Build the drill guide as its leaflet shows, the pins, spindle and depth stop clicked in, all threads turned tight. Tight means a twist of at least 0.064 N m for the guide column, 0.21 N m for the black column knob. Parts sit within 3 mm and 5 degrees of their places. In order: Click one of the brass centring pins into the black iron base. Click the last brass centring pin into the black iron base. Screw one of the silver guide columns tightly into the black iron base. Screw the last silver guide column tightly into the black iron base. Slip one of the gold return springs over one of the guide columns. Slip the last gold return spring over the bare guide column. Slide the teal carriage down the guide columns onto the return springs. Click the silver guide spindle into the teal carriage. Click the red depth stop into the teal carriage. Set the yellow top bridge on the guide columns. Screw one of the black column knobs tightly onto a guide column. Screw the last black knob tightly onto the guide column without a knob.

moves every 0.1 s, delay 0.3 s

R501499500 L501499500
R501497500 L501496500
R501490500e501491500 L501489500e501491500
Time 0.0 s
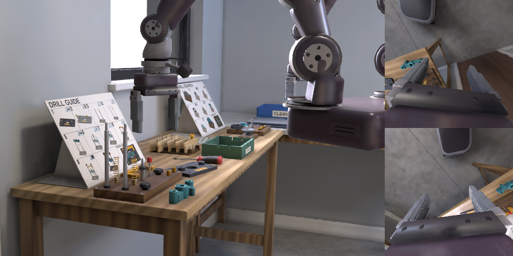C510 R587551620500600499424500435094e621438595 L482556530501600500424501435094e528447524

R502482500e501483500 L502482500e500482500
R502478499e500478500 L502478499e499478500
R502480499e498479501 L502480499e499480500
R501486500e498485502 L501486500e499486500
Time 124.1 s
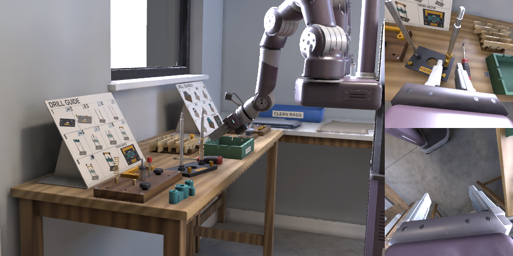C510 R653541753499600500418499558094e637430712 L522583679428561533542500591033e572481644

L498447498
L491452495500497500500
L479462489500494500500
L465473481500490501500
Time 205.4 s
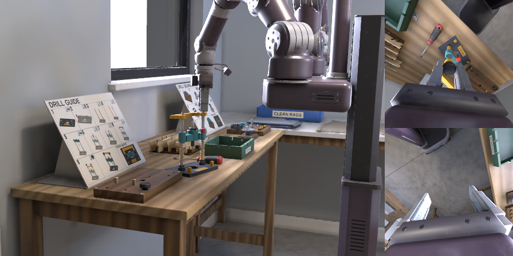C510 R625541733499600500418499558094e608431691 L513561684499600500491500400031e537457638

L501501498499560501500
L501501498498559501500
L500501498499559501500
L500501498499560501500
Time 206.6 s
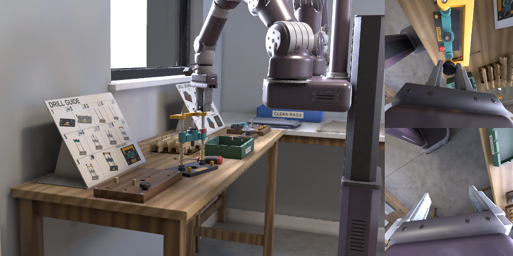C510 R625541733499600500418499558094e608431690 L513562684501600501457500590031e536457638

L500500499500559501500
L500500499500555500512
L500500499500535500500
hold
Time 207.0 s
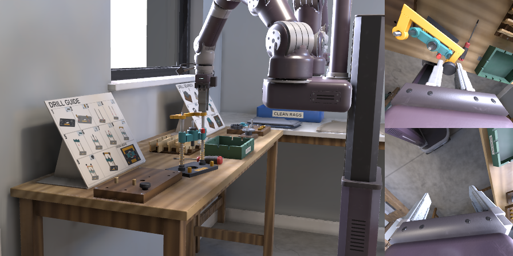C510 R625541733499600500418499558094e608431691 L513562684501600500541499591031e536457638

hold
L500499498500500500500
hold
hold
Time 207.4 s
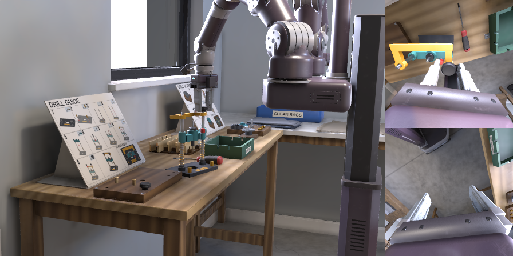C510 R624541733499600500418499558094e608431691 L513562684501600500575499566043e536457638

L500499499500477500500
L501499499500454500500
L501499499501444500500
L500499499501443500500
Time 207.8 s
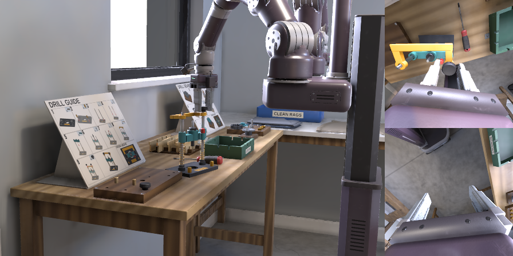C510 R625541733499600500418499558094e608431691 L513562684501600500567499575043e536457638

L500500499500443500500
L500500499500444500500
L500500499500444500500
L500499499500443500500
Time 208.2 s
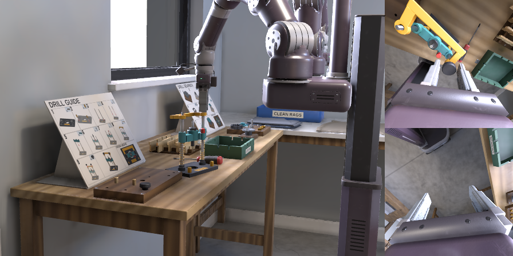C510 R625541733499600500418499558094e608431691 L513562684501600501490499599043e536457638

L500499499500443500500
L500499499501443500500
L500499498501444500500
L500499498500443500500
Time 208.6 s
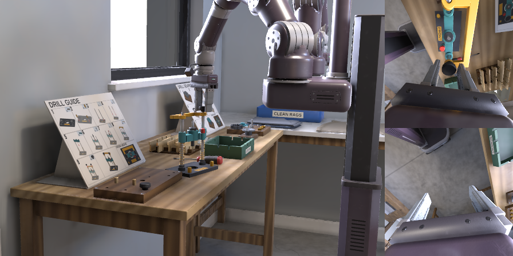C510 R625541733499600500418499558094e608431691 L513562684500600500420500559043e537457638

L500499499500443500500
L500500499500444500500
L500500499501444500500
L500499499501443500500
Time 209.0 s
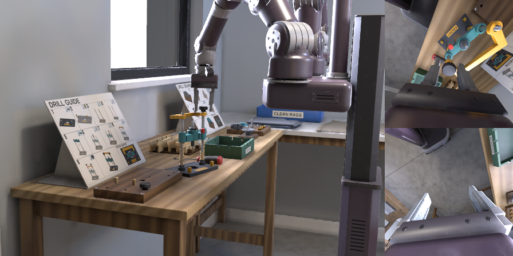C510 R625541733499600500418499558094e608431691 L513562684499600500402499480043e537457638

L501499498501443500500
L501499498500443500500
L500499498500444500500
L500500499501444500500
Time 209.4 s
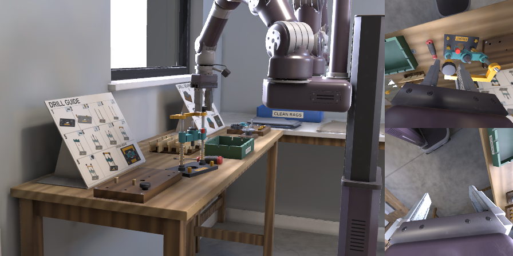C510 R625541733499600500418499558094e608431691 L513562684499600500449499414043e537457638

L500500499501444500500
L500499499501443500500
L500499499501443500500
L500499499501444500500
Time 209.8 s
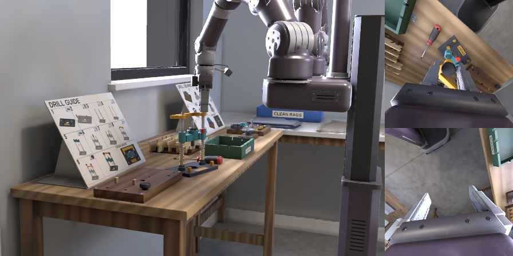C510 R625541733499600500418499558094e608431691 L513562684499600499528499404043e537458638

L501499499501443500500
L501499499500443500500
L500500499500444500500
L500500499501448500460
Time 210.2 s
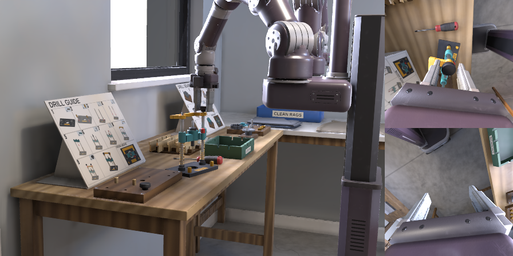C510 R625541733499600500418499558094e608431691 L513562684500600499590500457043e537458638

L500499498501466500460
L500499498500487500468
hold
L501499498500504500500
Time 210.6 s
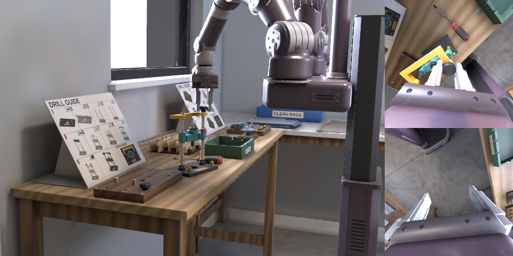C510 R624541733499600500418499558094e608431691 L513562684501600500597499525031e537458638

L501499498500525500500
L501499498500548500500
L501499498500559500500
L501499498499561500500
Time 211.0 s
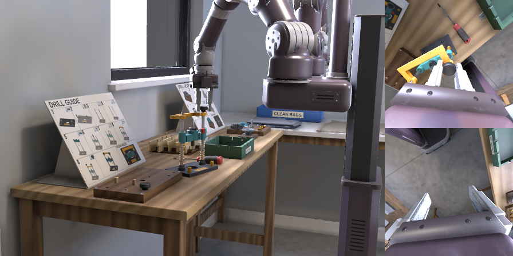C510 R624541733499600500418499558094e608431690 L513562684501600500599499513031e537458638

L500499498499561500500
L500499498500561500500
L500499498500561500500
L500499498499561500500
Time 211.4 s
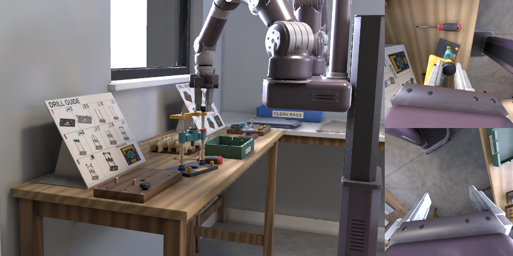C510 R624541733499600500418499558094e608431690 L513562684500600499573499432031e537458638

L500499499499560500500
L500499499500560500500
L500499498500561500500
L500499498499561501500
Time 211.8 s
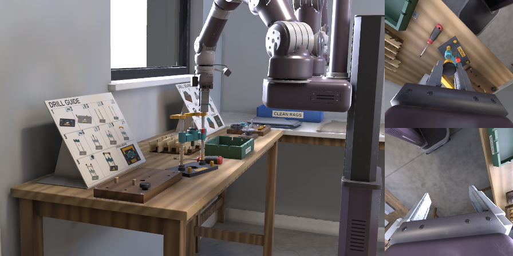C510 R624541733499600500418499558094e608431690 L513562684500600500493500400031e537458638

L500499499499561501500
L500499499499561501500
L500499499499561501500
L500499499499561501500
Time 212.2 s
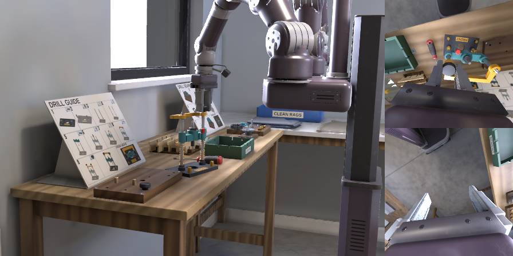C510 R625541733499600500418499558094e608431691 L513562684500600500418500443031e537458638

L500499499500561501500
L501499499500561501500
L501499499500561501500
L501499499500561501500
